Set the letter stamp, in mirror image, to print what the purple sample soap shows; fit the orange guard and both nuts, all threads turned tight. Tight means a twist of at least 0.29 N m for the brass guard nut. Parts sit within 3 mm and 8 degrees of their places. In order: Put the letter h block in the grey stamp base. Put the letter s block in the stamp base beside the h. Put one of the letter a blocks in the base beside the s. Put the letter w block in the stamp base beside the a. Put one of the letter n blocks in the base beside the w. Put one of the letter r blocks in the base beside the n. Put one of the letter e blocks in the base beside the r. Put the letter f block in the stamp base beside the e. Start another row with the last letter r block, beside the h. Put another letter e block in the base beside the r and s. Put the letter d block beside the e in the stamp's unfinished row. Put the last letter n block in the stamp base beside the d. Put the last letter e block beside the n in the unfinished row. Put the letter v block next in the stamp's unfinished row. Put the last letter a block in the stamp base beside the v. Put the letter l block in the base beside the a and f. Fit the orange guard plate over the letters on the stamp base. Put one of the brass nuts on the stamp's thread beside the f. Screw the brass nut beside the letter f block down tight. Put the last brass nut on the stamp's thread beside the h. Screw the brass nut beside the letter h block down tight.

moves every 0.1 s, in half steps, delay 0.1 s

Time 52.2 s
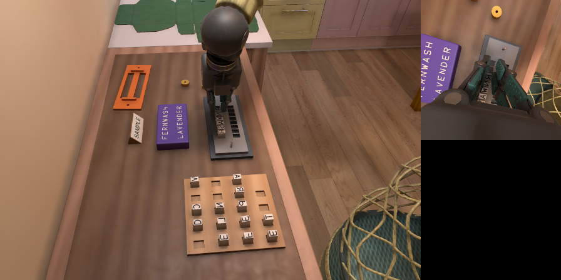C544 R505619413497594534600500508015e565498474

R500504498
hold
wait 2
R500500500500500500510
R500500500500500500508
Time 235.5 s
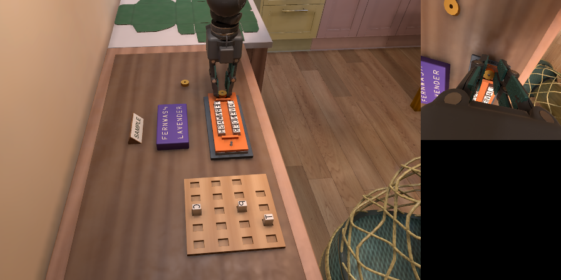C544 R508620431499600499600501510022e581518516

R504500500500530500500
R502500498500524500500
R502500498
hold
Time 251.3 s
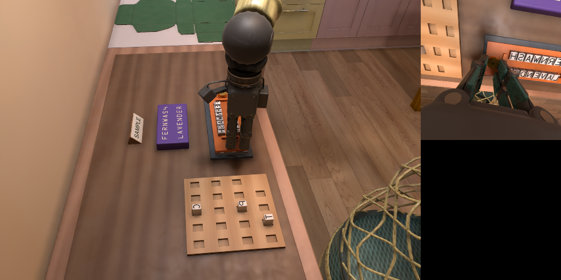C544 R515619381499600499526501596022e559523486

R494500490500606500500e498476478
R490500490500608500500e498472476
R488500492500608500500e498472474
R488502494500608500500e500472476
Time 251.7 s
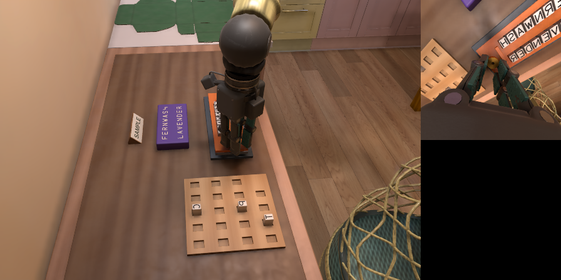C544 R513619379500600499587501548022e559517481

R486502498500608500500e502470476
R486502500500608500500e504468476
R486502502500610500500e504468476
R486502506500612500500e506466476
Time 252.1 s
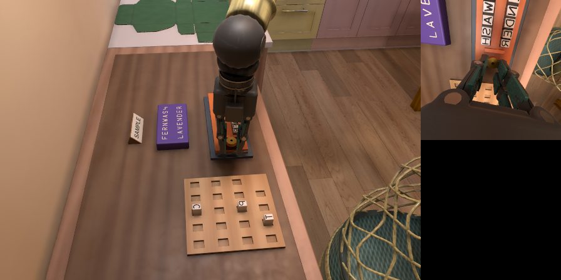C544 R511619379500600499595500470022e560510476

R488502508500612500500e508464474
R488502510500612500500e510462474
R490502512500612500500e512460474
R494502514500608500500e512460474
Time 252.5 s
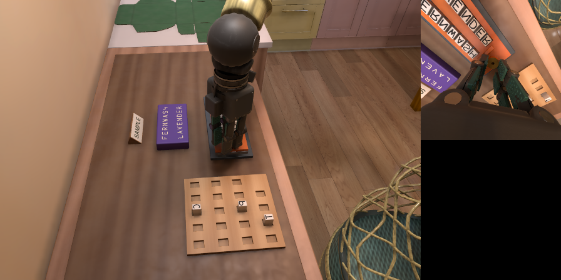C544 R509620381500600499541499409022e562502470

R496502512500580500500e510468480
R496502508500548500500e506480486
R498502504500522500500e504490492
R498502504500508500510
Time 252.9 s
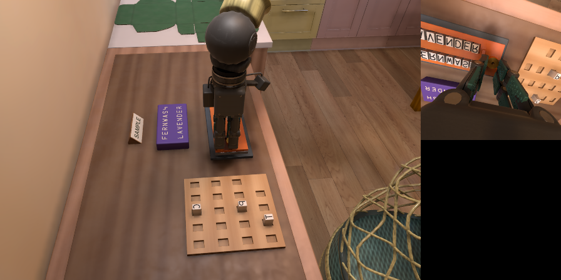C544 R508620382500600499500499400022e563497467

R498502502500502500505
R500500500500496500500
R500500498500484500500
R500498496500466500500e494514510
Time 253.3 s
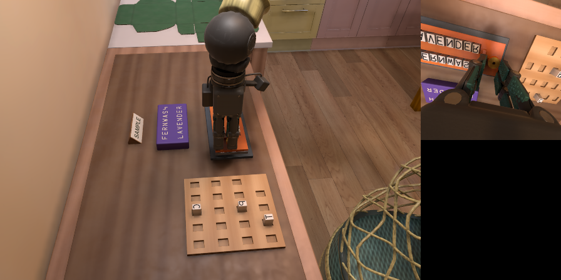C544 R508620382500600499504499400027e563498467

R502500492500434502500e490528520
R504500488500404502500e488538526
R508500488500390500500e488542526
R508498488500386500500e488544526
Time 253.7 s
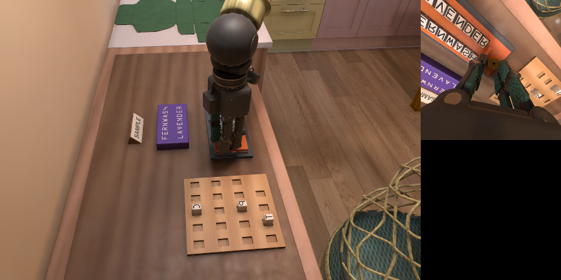C544 R509620380500600499562500422027e561505472

R512500490500386500500e490540526
R514502492500388500500e492536524
R512500496500390500500e494536524
R512500500500390500500e496534524
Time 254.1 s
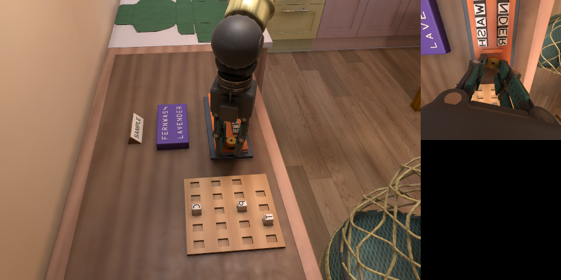C544 R511620379500600499600500494027e559513478

R512500502500392500500e498530524
R514500504500392500500e500528524
R512500506500392500500e500528524
R510500508500396500500e500528524
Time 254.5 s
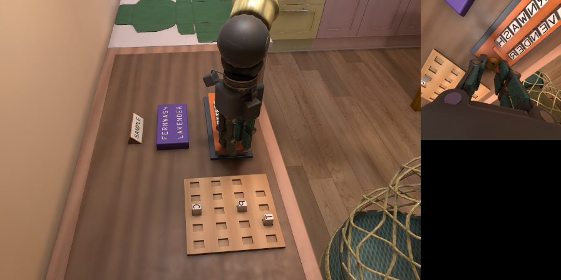C544 R514620379500600500580501561027e559518481

R506500510500398500500e502526524
R504500510500396500500e502524520
R504502510500400500500e502524520
R502500508500422500500e502518518
